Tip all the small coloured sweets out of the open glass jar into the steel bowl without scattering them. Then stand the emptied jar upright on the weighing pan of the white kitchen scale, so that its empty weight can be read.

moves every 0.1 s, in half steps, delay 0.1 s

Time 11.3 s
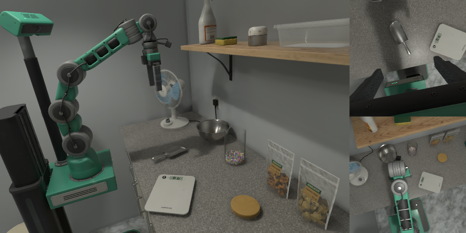C521 R474558495500600500535500406110e392529475

hold
R512512499501502494500
R532532499503502484500
R554554499506506474500
R571568496509508469500
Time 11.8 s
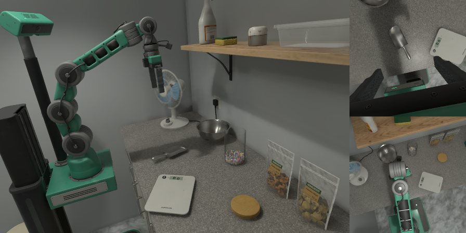C521 R479563495509600502534499406110e389530475

R579576495509510463500
R583578491507512461500
R581576491509512461500
R583578489509512461500
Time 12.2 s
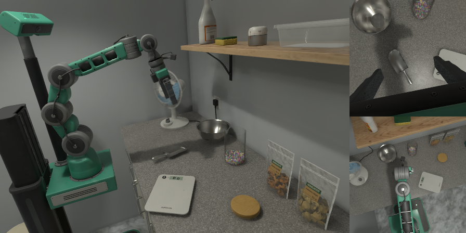C521 R495578493532595506526497403110e383531473

R581576487510510459500
R581574487510510459500
R582574485510512459500
R582574483510512459500
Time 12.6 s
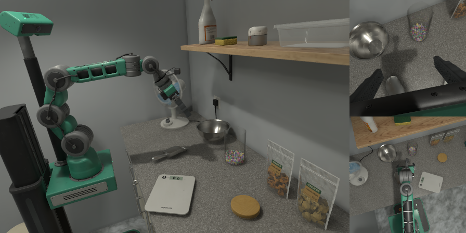C521 R511593491556583508518498402110e381533473

R580576481508510459500
R580574479508510459500
R578574477507510461500
R579574475508510459500
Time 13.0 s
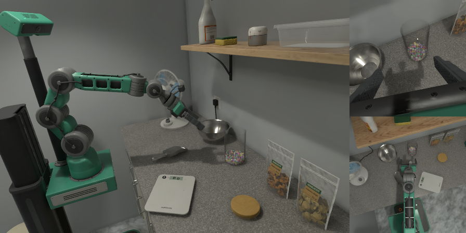C521 R526607487575565508511499401110e386537473

R570568476505508462500
R562558477503506466500
R548544482502504472500
R533534487502502478500
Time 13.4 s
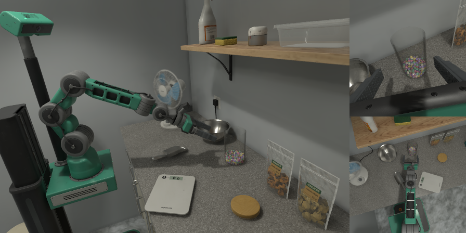C521 R538619483588548506507500400110e397541474

R521518492501502486500
hold
hold
R500500500
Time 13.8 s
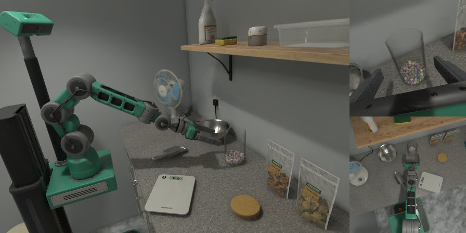C521 R541621482590542505506500400110e400543474

hold
R506504501
R522512500
R542522500
R566532500
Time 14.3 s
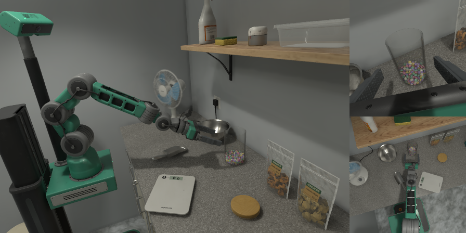C521 R543622482591542505506500400110e404545474

R578538501
R578538503
R570534504
R556526503
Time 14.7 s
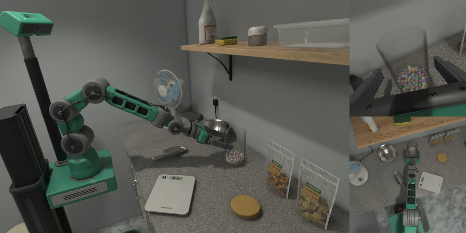C521 R558630482590543505506500400110e419552475

R544520502
R532512503
R522508502
R512504501
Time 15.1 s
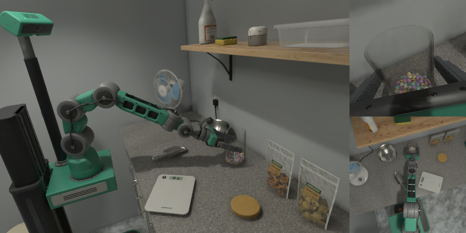C521 R566633483590542505506500400110e425556475

hold
hold
hold
R500500500500500500460
R500500500500500500460
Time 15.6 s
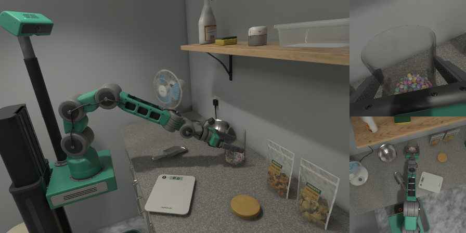C521 R567634483590542505506500400110e426557475

R500500500500500500460
hold
hold
R500500500500500500460
R500500500500500500460
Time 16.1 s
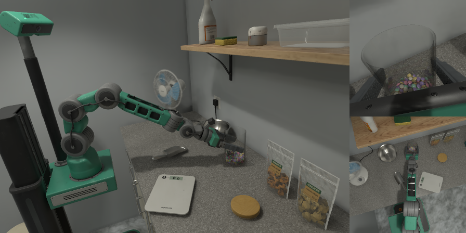C521 R567634483590542505506500400098e426557475

R500500500500500500490
R500500500500500500490
R500488502500500500490
R498472502
R497450506490498499500
R495434510476494498500
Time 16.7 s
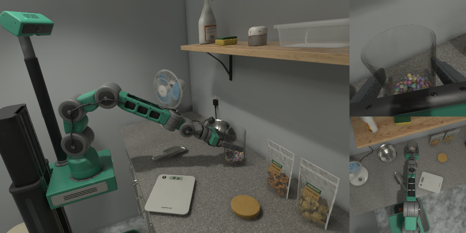C521 R567630483590543505506498400098e424555475

R490440517464488497500
R488452523456486498500
R486462525452486498500
R483470529450486500500
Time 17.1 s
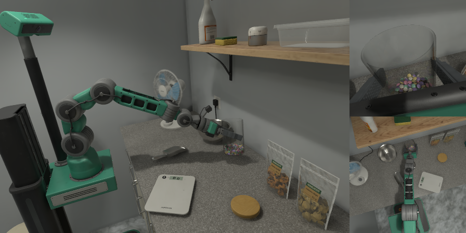C521 R565621487590543500514470406098e420551478

R481478532450484500500
R479484534450484502500
R479490538450484502500
R476494542450486502500
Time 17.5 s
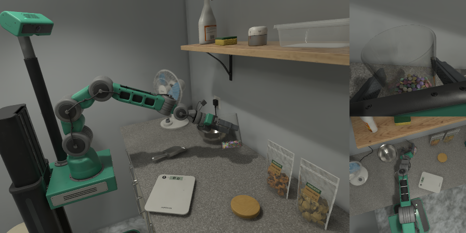C521 R561618494590543495524441423098e417549482

R478498540454486502500
R479500538460488502500
R481500532468490503500
R481502532478494502500
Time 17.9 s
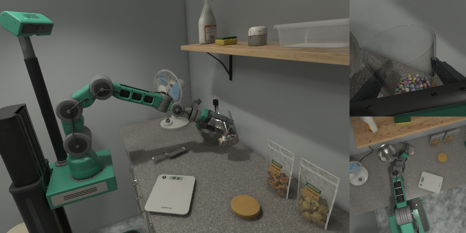C521 R557618501590543491531423445098e416549486

R488500523
hold
R498498502498500500500
hold
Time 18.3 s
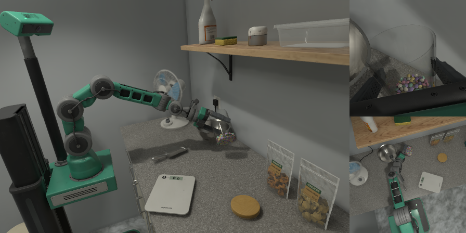C521 R555619504590543490532420449098e415549487

hold
hold
hold
hold
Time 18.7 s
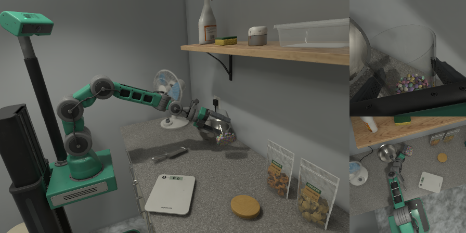C521 R555619504590543490532420449098e415549487

hold
hold
hold
R504490504488496497500
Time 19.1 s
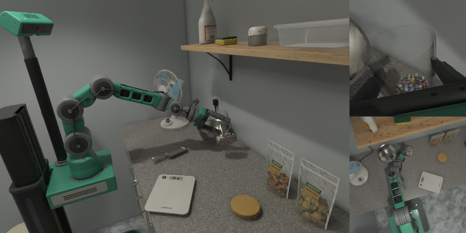C521 R555619504590543490532420449098e415549487

R509484511478490496500
R512480519468486495500
R512482521466486495500
R512482525462486495500
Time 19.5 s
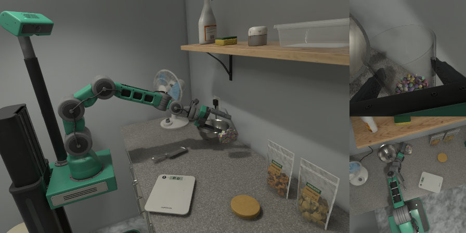C521 R558616507592539490533412466098e417550489

R510484527462486495500
R508486527464488497500
R506484527466488495500
R504486524468488495500
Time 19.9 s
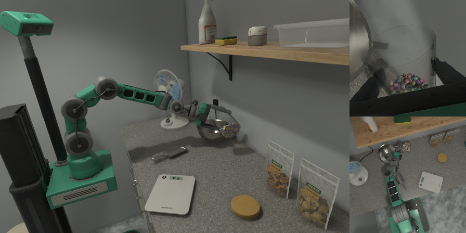C521 R560613512593534489533406491098e419551492

R502490522470490495500
R500494518472492498500
R500494518474492496500
R503494514476492496500
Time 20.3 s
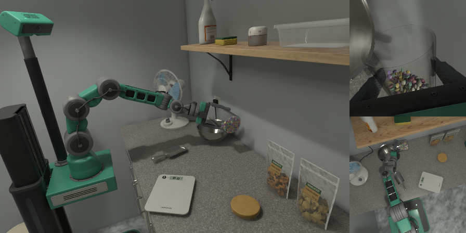C521 R560612516595530489531406511098e419552494

R503496512476494496500
R503496512474494496500
R501496514474494496500
R499496512474494498500
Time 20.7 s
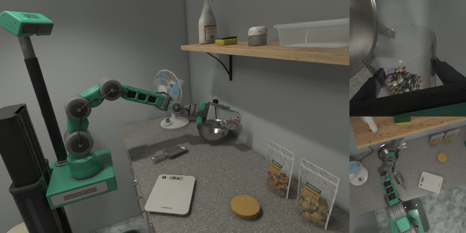C521 R561612519596526489528408528098e421554496

R499498512476494498500
R501496514476494496500
R501496516476494496500
R501496516474494496500
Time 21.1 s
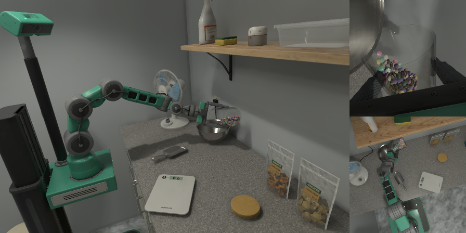C521 R561612522597523489525413543098e422555498

R499494516474494496500
R497494516476496496500
R496494518476496498500
R496494522474496498500
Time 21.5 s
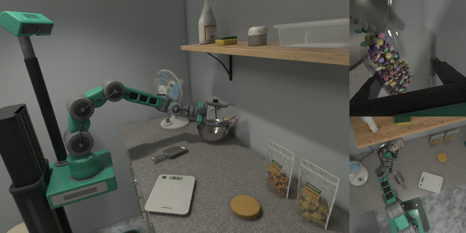C521 R561612524597519489522420556098e422556499

R494492524472496496500
R494496526468494495500
R493496530466494495500
R492498527466496497500
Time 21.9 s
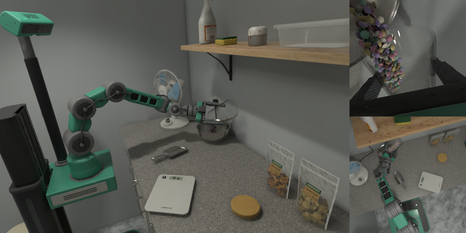C521 R560611529598515489519432571098e423558502

R490500527468496497500
R492500521472496498500
R495498514480498496500
R497498508490498497500
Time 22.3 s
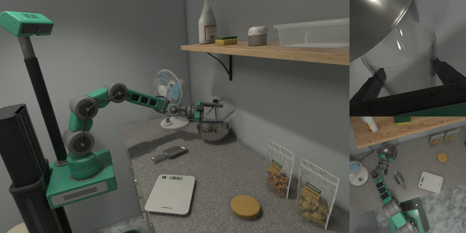C521 R558611534599511489515449585098e423561506

R498498504496500500500
hold
R500498500
hold
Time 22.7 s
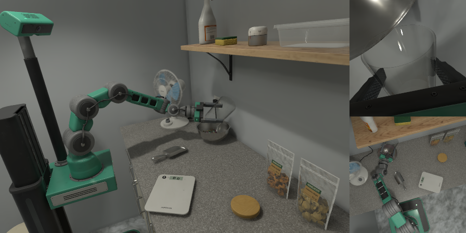C521 R558611535599511488515450585098e423561507

hold
R488494481502500498500
R474490458506502499500
R454484426518506500500
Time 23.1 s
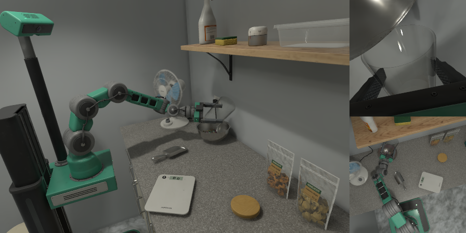C521 R556611532599510488515449584098e421559505

R442484407532512501500
R434486388550520498500
R430488379562526497500
R428490377567528494500
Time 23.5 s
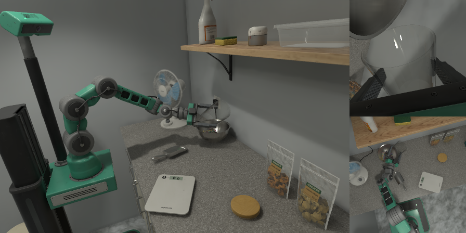C521 R544608512597514481523426563098e411549495

R426492379567530492500
R424496377567532490500
R424498377569532490500
R424500377569534488500
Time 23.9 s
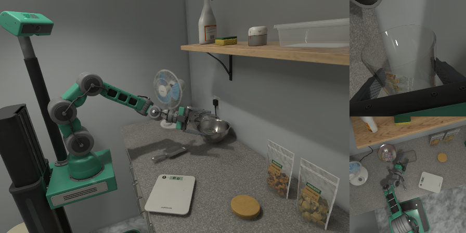C521 R530607488593520470526405518098e399543484

R426502379567536486500
R428506383568538482500
R430508385566538480500
R431510390566538480500
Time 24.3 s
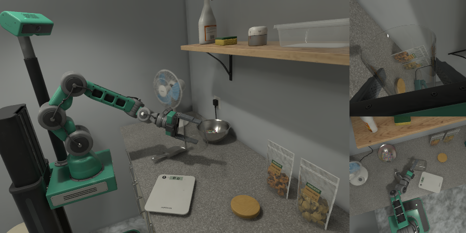C521 R516608466588526460513406469098e387541476

R435510396564538478500
R440512404562540475500
R444514411561542473500
R449516417561542473500
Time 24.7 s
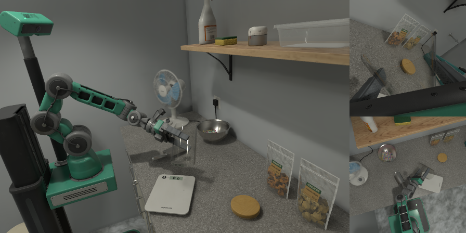C521 R504611447581532450486428432098e376541471

R451518423559542471500
R456518432557542469500
R461520440555544469500
R467520447553542469500e500500504
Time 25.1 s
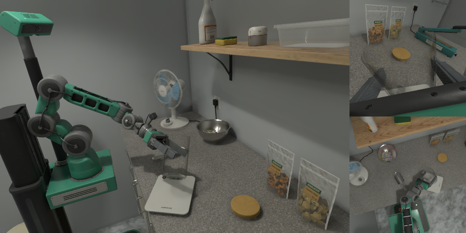C521 R496614435574537443457460419098e372542470

R470524453547540470500
R470530455536534473500
R471540459528526480500
R477542468515514489500
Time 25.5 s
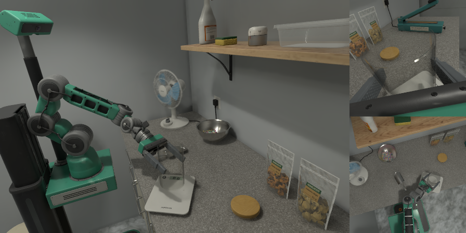C521 R490620425566541437433494426098e372542471

R486540481
R493534491
R498524498500500500500
R500514500
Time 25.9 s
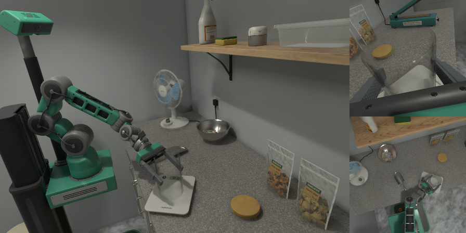C521 R488628422565542436430500429098e375544472

R500508500
R498506500
hold
hold
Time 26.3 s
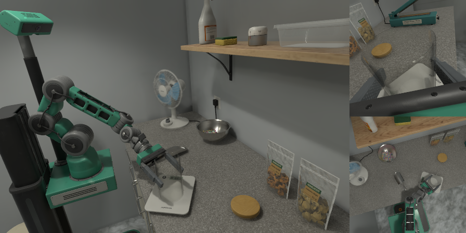C521 R488629422565542436430500429098e376544472

R500502500500500502512
hold
R500502500500500500500
hold
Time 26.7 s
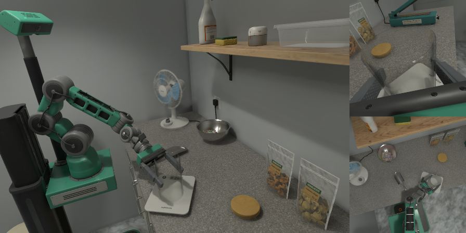C521 R488630422565542436430500429105e376544472

hold
hold
R495494506
R487484513
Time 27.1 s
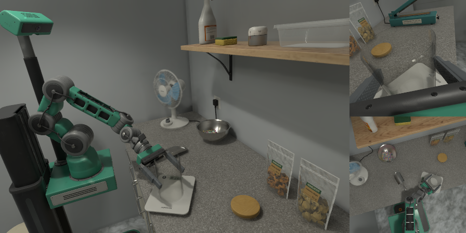C521 R487629422565542436430500429110e376544472

R500500500
hold
hold
hold
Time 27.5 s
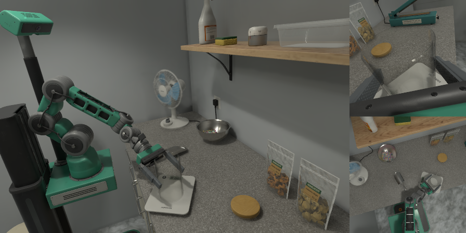C521 R488630422565542436430500429110e376544472

hold
hold
hold
hold
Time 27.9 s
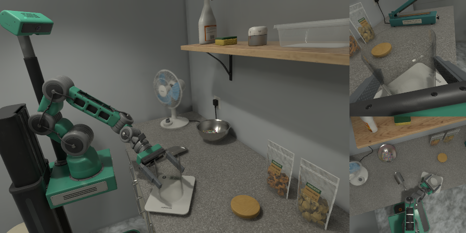C521 R487629422565542436430500429110e376544472

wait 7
R498494502500506500500
R494486503500512500500
R489474509502520502500
R485464513504526504500
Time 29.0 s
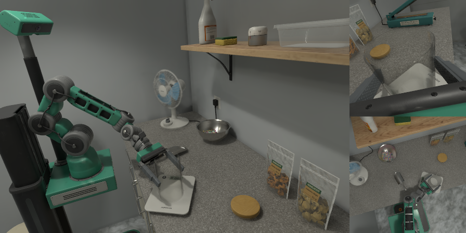C521 R486627423560543432425500434110e377543472

R484452519511530507500
R484442523517532512500
R484428527525530516500
R485416531529526517500
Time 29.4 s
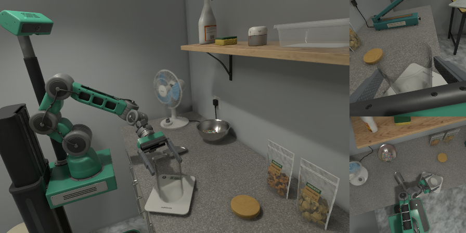C521 R483616427542553427413500450110e379540472

R487406533529520515500
R489402531527516514500
R492416525521510512500
R495436516
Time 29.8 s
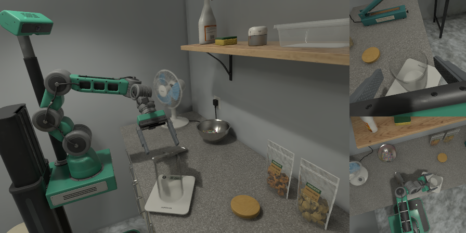C521 R481600432530568433409500459110e379537472

R497464508504502502500
hold
R500498500
R500500498500500500500
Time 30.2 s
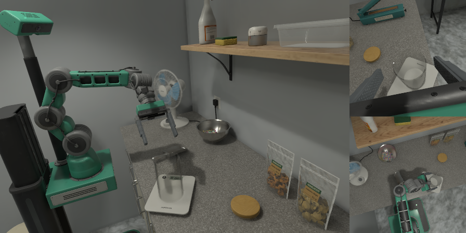C521 R480594434528571435408500460110e380535472

hold
hold
hold
hold
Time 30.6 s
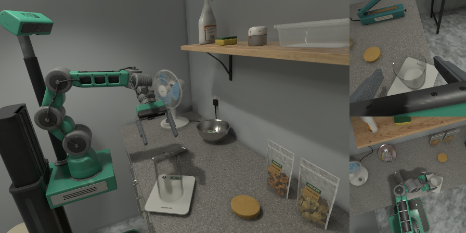C521 R480594434528571435408500460110e380535472

hold
hold
hold
hold
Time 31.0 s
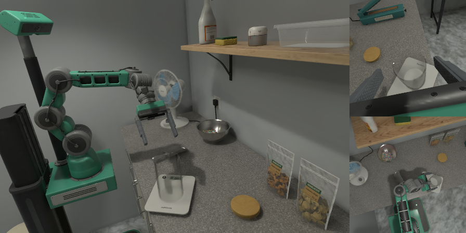C521 R480594434528571435408500460110e380535472

hold
hold
hold
hold
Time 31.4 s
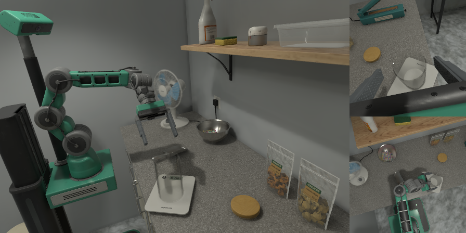C521 R480594434528571435408500460110e380535472

done
